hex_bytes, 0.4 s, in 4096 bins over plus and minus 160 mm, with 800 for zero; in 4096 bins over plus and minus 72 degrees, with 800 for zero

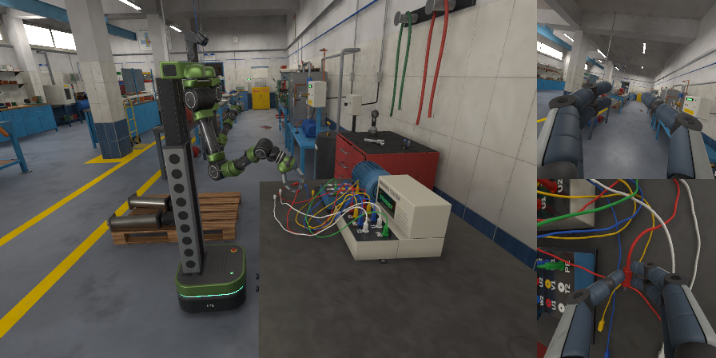R 114 484 1160, 36 87 -33, -93 32 -18, 6, tips 0 -10 145, 12 13 147, -12 12 147. L -293 202 2398, -24 -42 88, 97 -11 21, 40, tips 0 29 146, 12 -28 147, -12 -28 146. Base. Camera 1531, -1 35 94, 100 3 0

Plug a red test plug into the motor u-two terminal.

88745B6979609FE5F1FFF800800800800800800800800800800800800800800800AEE800800800800800800800800800800800800
